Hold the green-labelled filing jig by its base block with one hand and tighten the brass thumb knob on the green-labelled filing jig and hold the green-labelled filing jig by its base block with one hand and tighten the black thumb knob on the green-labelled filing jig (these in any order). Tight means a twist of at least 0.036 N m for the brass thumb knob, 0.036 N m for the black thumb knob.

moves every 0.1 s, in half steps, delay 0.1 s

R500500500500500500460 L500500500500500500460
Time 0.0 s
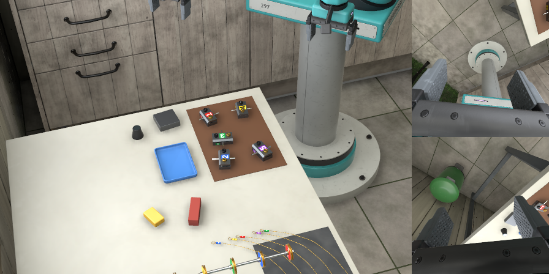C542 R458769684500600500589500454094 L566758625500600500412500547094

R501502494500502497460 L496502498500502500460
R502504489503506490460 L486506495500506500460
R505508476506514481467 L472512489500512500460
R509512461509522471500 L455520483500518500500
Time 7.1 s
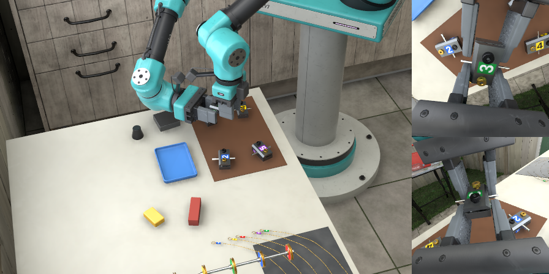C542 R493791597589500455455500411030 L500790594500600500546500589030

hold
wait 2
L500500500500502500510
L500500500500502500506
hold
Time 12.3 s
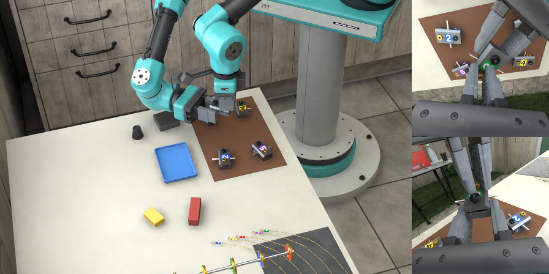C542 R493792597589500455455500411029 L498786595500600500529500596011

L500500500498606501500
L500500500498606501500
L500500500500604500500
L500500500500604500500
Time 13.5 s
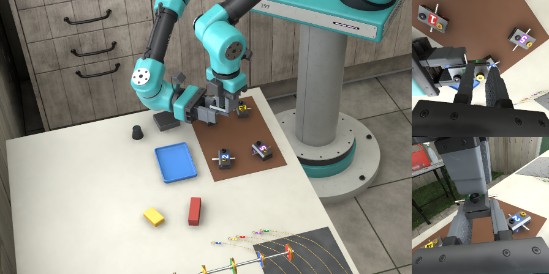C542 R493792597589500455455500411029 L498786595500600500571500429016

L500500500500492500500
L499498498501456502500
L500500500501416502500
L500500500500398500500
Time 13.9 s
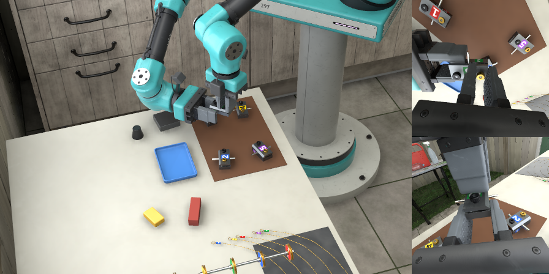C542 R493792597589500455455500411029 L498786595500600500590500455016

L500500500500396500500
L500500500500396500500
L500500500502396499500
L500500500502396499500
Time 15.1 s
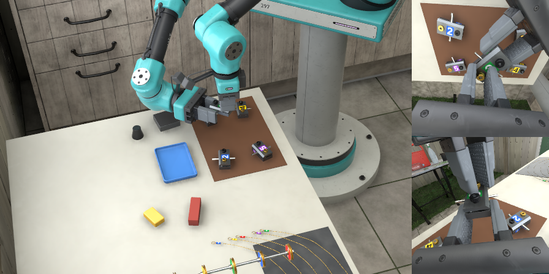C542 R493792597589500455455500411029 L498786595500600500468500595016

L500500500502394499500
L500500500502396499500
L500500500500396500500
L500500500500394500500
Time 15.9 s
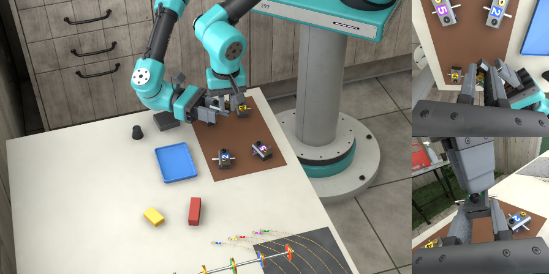C542 R493792597589500455455500411029 L498786595500600500402500480016

hold
L500500500500500500484
hold
hold
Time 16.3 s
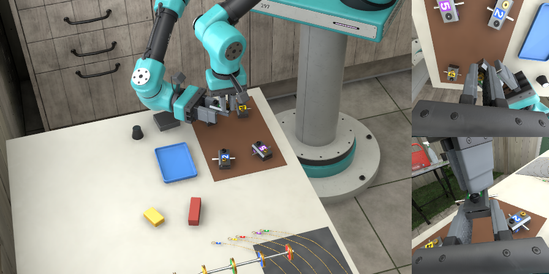C542 R493792597589500455455500411029 L498786595500600500402500478011

hold
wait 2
L500500500500544500500
L500500500500588500500
L500500500500602500500
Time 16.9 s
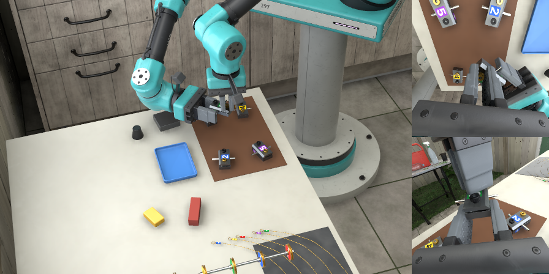C542 R493792597589500455455500411029 L498786595500600500401500510011

L500500500500604500500
L500500500500606500500
L500500500500604500500
L500500500500604500500
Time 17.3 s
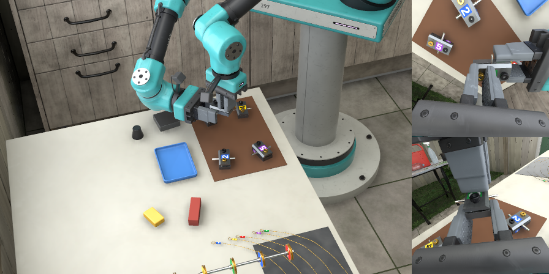C542 R493792597589500455455500411029 L498786595500600500438500578011

L500500500500602500500
L500500500500604500500
L500500500498606501500
L500500500498606501500
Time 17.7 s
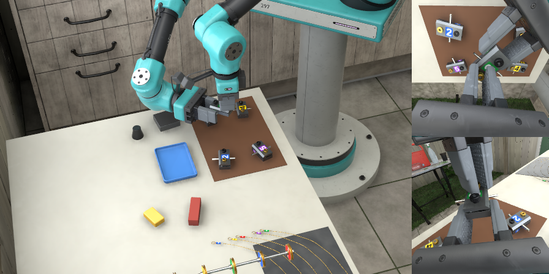C542 R493792597589500455455500411029 L498786595500600500511500599011

L500500500500606500500
L500500500500604500500
L500500500498604501500
L500500500498606501500
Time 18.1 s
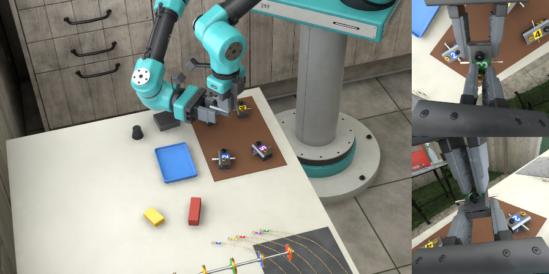C542 R493792597589500455455500411029 L498786595500600500578500563011

L500500500500606500500
L500500500500604500500
L500500500498604501500
L500500500498604501500
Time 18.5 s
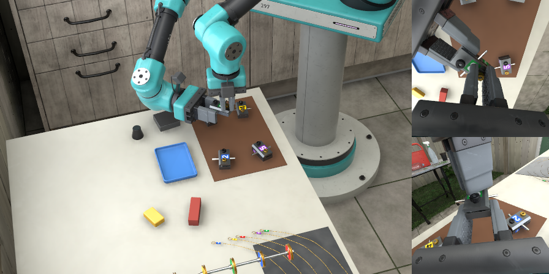C542 R493792597589500455455500411029 L498786595500600500599500489011

L499500498500606500500
L499500498500598500510
L500500500500562500505
hold
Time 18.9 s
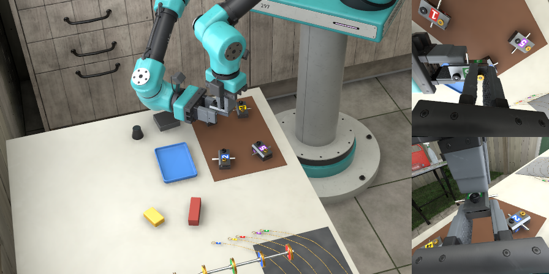C542 R493792597589500455455500411029 L498786595500600500572500430016

hold
L500500500500492500500
L500500500500456500500
L500500500500418500500
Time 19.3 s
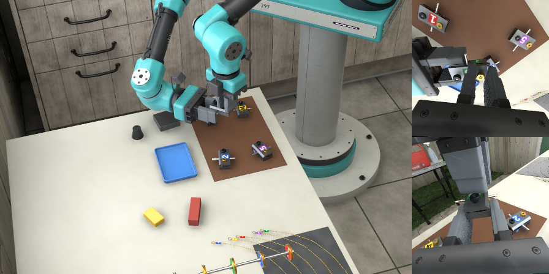C542 R493792597589500455455500411029 L498786595501600500580500439016

L500500500500398500500
L500500500500394500500
L500500500500394500500
L500500500500396500500
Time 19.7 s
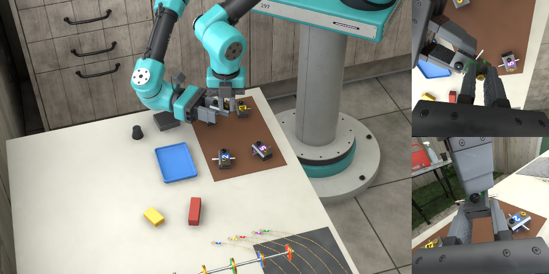C542 R493792597589500455455500411029 L498786595500600500599500513016

L500500500500396500500
L500500500500396500500
L500500500500394500500
L500500500500396500500
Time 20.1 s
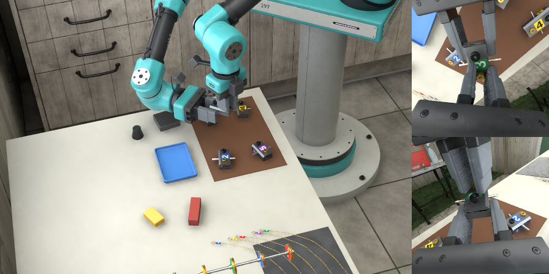C542 R493792597589500455455500411029 L498786595500600500561500579016

L500500500500394500500
L500500500500396500500
L500500500500394500500
L500500500500396500500
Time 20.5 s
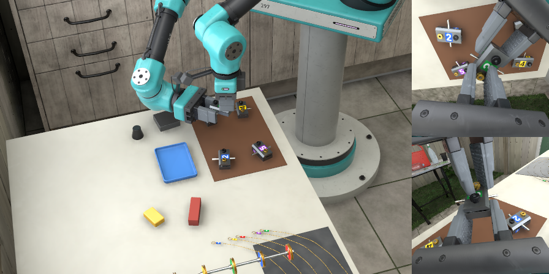C542 R493792597589500455455500411029 L498786595500600500487500599016

L500500500501394502500
L500500500501394502500
L500500500500394500500
L500500500502396499500
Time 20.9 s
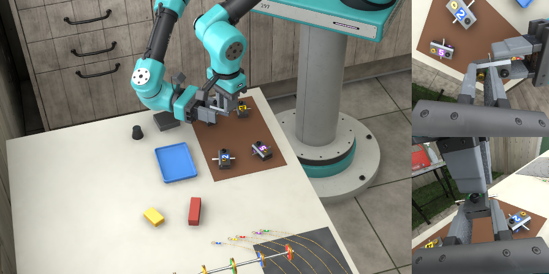C542 R493792597589500455455500411029 L498786595500600500420500560016

L500500500502396499500
L500500500500396500500
L500500500500404500500
L500500500500438500500
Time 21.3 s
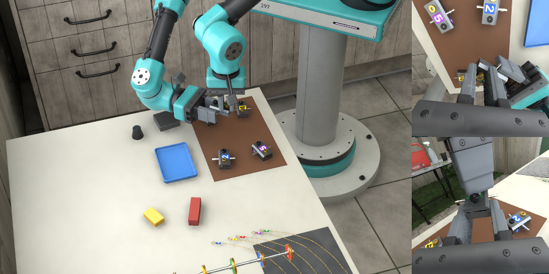C542 R493792597589500455455500411029 L498786595500600500401500488016

hold
hold
L500500500500500500484
hold
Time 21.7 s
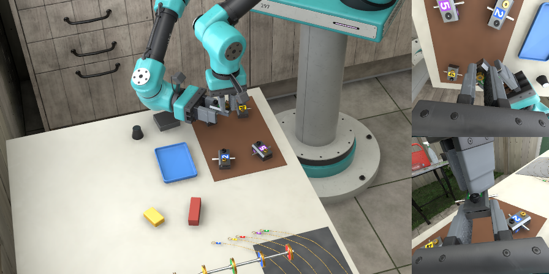C542 R493792597589500455455500411029 L498786595500600500402500478012

hold
hold
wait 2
L500500500500542500500
L500500500500584500500
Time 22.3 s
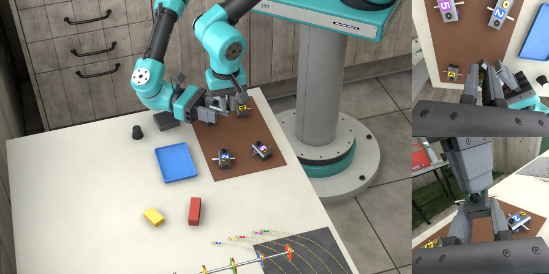C542 R493792597589500455455500411029 L498786595500600500400500490011

L500500500500598500500
L500500500500598500500
L500500500500598500500
L500500500500598500500
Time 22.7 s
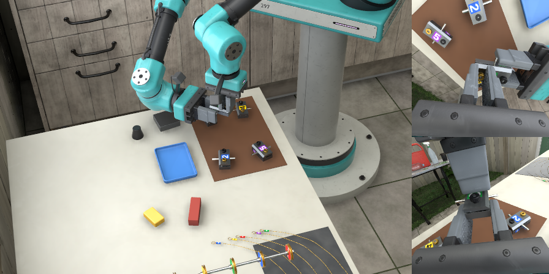C542 R493792597589500455455500411029 L498786595500600500420500560011

L500500500498598501500
L500500500498600501500
L500498500500600500500
L500500500500600500500
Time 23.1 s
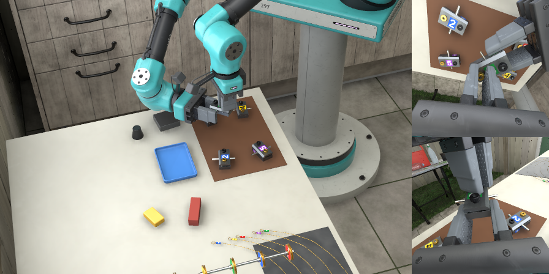C542 R493791597589500455455500411029 L498786595500600500482500598011

L500500500500598500500
L500500500500600500500
L500500500500600500500
L500500500500600500500
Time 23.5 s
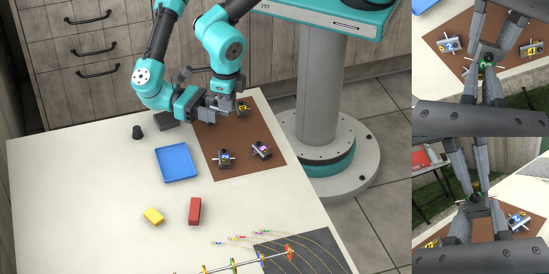C542 R493792597589500455455500411029 L498786595500600500554500584011

L500498500498598501500
L500498500498596501500
L500498500500582500500
L500500500500562500500
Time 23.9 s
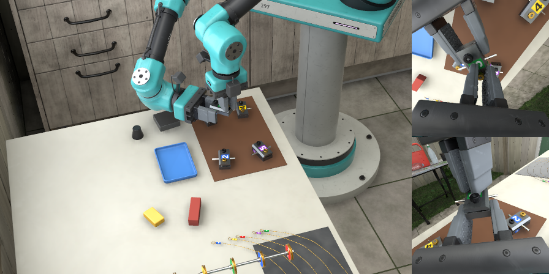C542 R493791597589500454454500411029 L498786595500600500595500531011

L500500500500534500500
hold
hold
R500500500 L500500500500500500510
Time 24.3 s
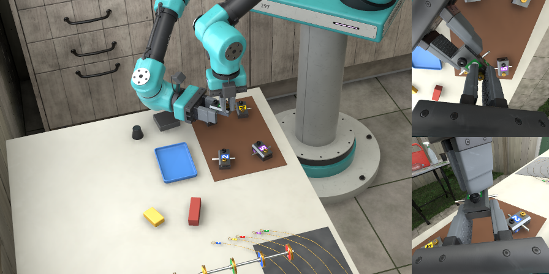C542 R493792597589500455455500411029 L498786595500600500599500517011

L500500500500500500505
hold
hold
hold
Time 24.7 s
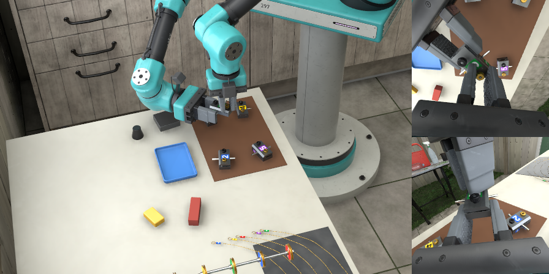C542 R493792597589500455455500411029 L498786595500600500599500517016

hold
L500488500500472500500
L500478500500440500500
L498482501500416500500
L494494502500402500504
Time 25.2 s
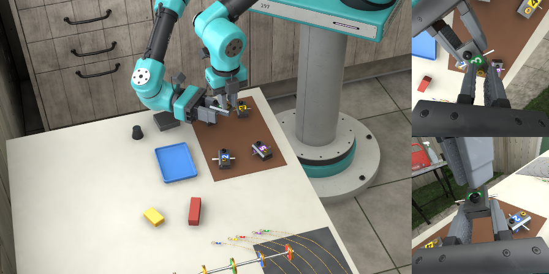C542 R493792597589500455455500411029 L498783595500600500585500553016

L491500504500398500500
L488500507500396500500
L486500508500396500500
L484500509500396500500
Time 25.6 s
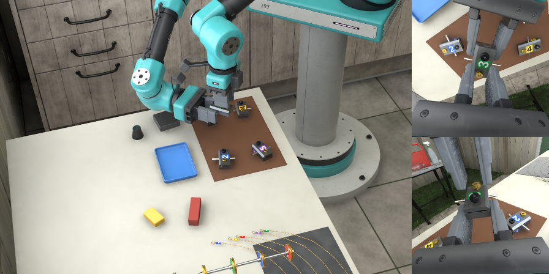C542 R493792597589500455455500411029 L495783596500600500523500597020

L482500509500396500500
L482500509501396502500
L486500508501396502500
L488500507500398500500
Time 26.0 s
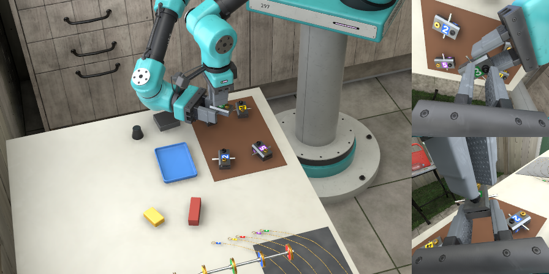C542 R493792597589500455455500411029 L492783598500600500448500585020

L489500505502396499500
L492502503502398499500
L498508501500412500500
L500514500500430500500
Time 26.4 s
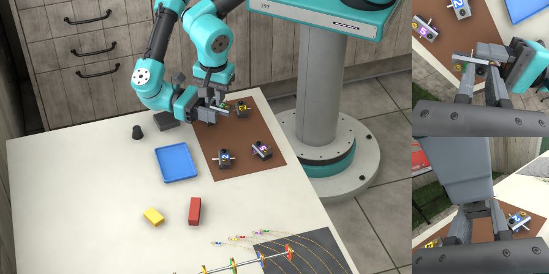C542 R493792597589500455455500411029 L490784599500600500404500528020

L502514499500458500500
L500512500
hold
hold
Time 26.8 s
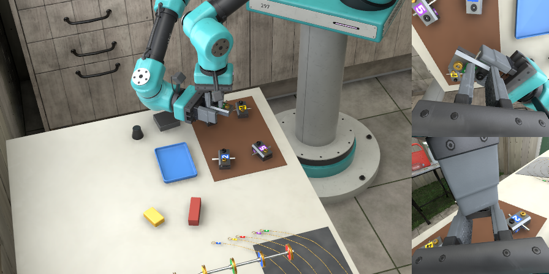C542 R493792597589500455455500411029 L490786599500600500400500510020

hold
L500500500500500500480
hold
hold
hold
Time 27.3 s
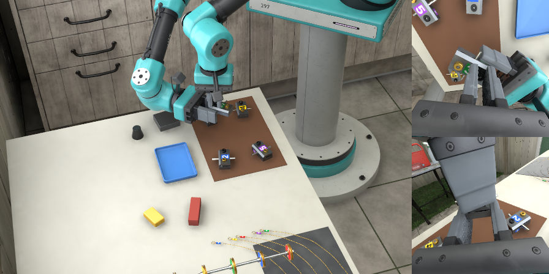C542 R493792597589500455455500411029 L490786599500600500400500510011

hold
hold
L500500500500542500500
L500500500500586500500
L500500500498602501500
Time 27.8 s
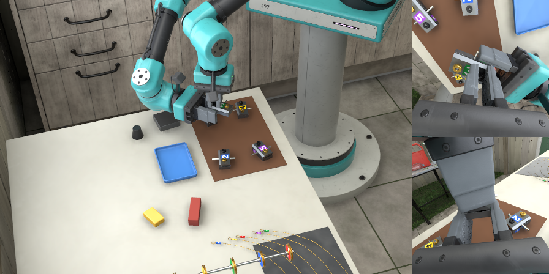C542 R493792597589500455455500411029 L490786599501600500409500541011

L500500500498600501500
L500500500500602500500
L500500500500604500500
L500500500500602500500
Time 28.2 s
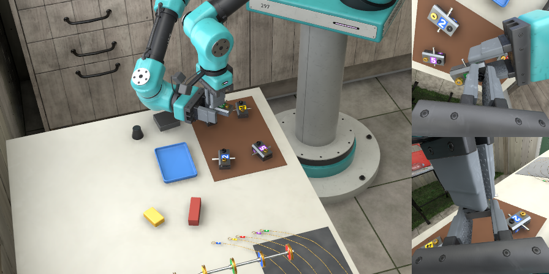C542 R493792597589500455455500411029 L490786599500600500463500593011

L500500500500600500500
L498500501500604500500
L498500501500604500500
L500500500500602500500
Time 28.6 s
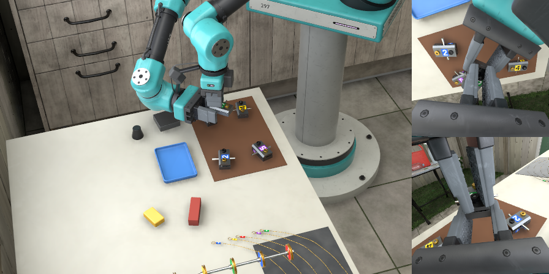C542 R492792597589500455455500411029 L490786599500600500537500593011

L500500500500604500500
L500500500498602501500
L500500500498602501500
L500498500500602500500
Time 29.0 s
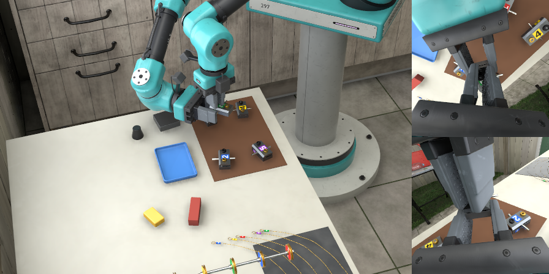C542 R493792597589500455455500411029 L490786599500600500591500540011

L498498501500600500500
L498500501500602500500
L500500500501602502500
L500500500501602502500
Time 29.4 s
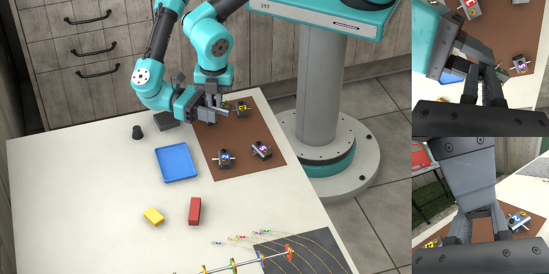C542 R493792597589500455455500411029 L490786599500600500594500466011

L500498500498596501510
L498498501498558501505
L500500500500522500500
hold
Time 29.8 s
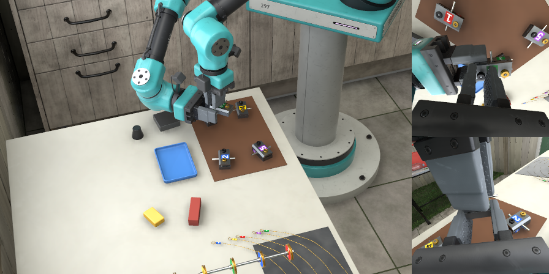C542 R493792597589500455455500411029 L490786599500600500569500428016

L500500500500492500500
L500500500501456502500
L500500500501416502500
L500500500500398500500
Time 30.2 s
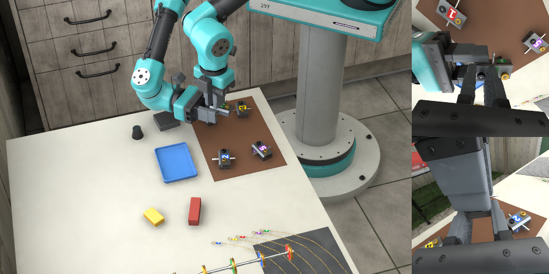C542 R493792597589500455455500411029 L490786599500600500588500453016

L500500500500394500500
L500500500502396499500
L500500500502394499500
L500500500500396500500
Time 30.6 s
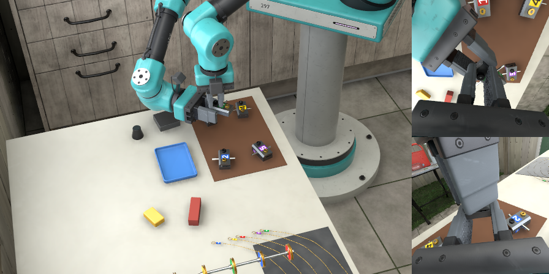C542 R493792597589500455455500411029 L490786599500600500595500531016

L500500500500396500500
L500500500500394500500
L500500500500394500500
L500498500500396500500
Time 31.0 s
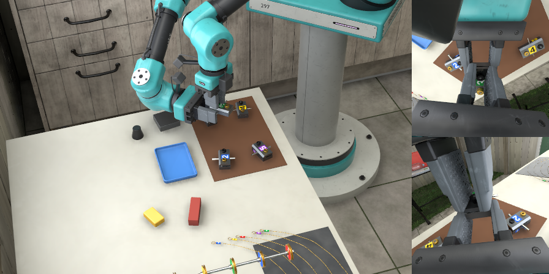C542 R493792597589500455455500411029 L490786599500600500546500589016

L500500500502394499500
L500500500502396499500
L500500500500396500500
L500500500500394500500
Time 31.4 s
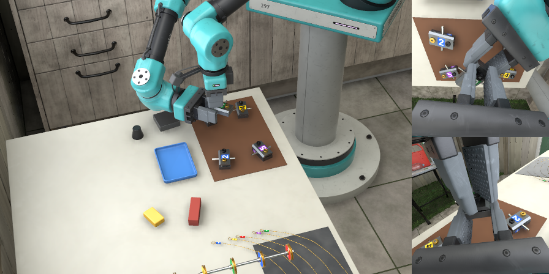C542 R493792597589500455455500411029 L490786599500600500469500595016

L500500500500394500500
L500500500500396500500
L500500500500394500500
L500500500500396500500
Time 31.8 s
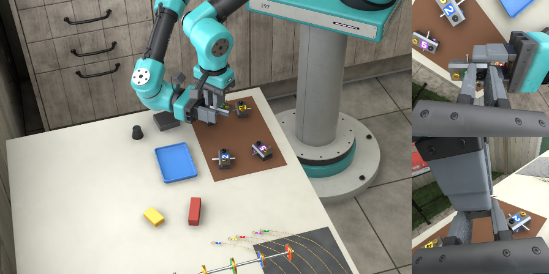C542 R493792597589500455455500411029 L490786599500600500411500545016

L500500500500392500500
L500500500500402500500
L500500500500440500500
L500500500500478500500
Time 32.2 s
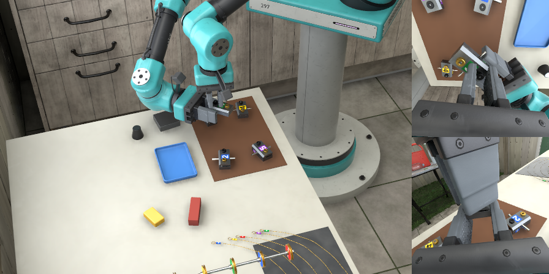C542 R493792597589500455455500411029 L490786599500600500402500480016

hold
L500500500501500502484
hold
hold
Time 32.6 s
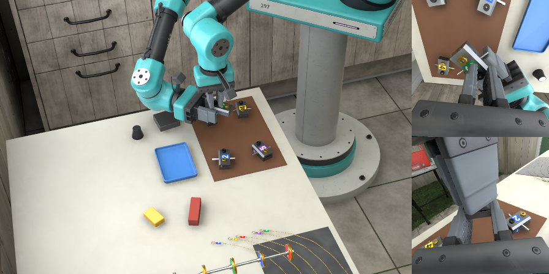C542 R492792597589500455455500411029 L490786599500600500402500478011

hold
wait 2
L500500500500544500500
L500500500498588501500
L500500500498604501500
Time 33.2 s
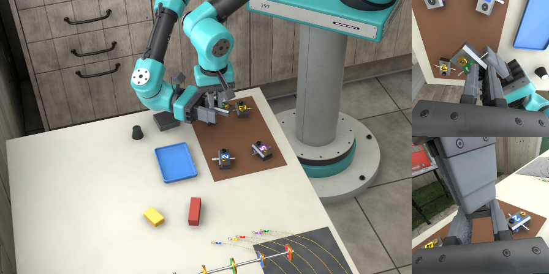C542 R493792597589500455455500411029 L490786599500600500400500501011

L500500500500604500500
L499500498500604500500
L499500498498606501500
L500500500498606501500
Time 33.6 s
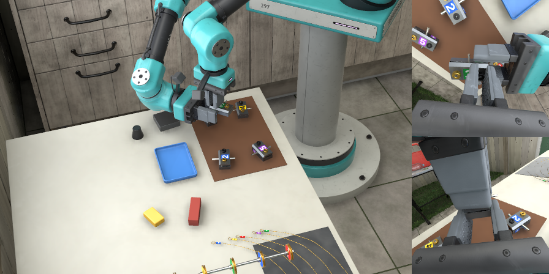C542 R492792597589500455455500411029 L490786599500600501430500571011

L500500500498608501500
L500500500498606501500
L497500500498604501500
L497500500499606498500
